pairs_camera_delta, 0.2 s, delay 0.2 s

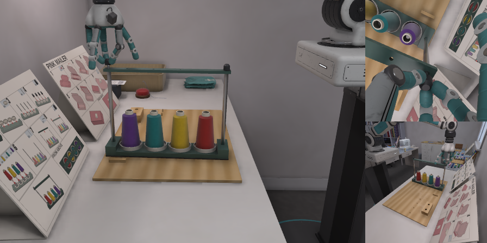R -213 -178 971, -1 94 34, -86 -19 48, 12, tips 0 -14 146, 89 -29 145, 8 11 146, -8 11 146, -90 -29 145. Base. Camera 471, 1 -94 -35

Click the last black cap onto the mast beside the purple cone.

position x=+0 y=+7 z=+2 grip=-12 thumb thumb_x=+1 thumb_y=+19 thumb_z=-12 index index_x=+1 index_y=+0 index_z=-1 middle middle_x=-12 middle_y=-16 middle_z=-12 ring ring_x=+11 ring_y=-16 ring_z=-13 little little_x=+0 little_y=+0 little_z=-1 | base forward=+0 left=+0 turn_left=+0.0
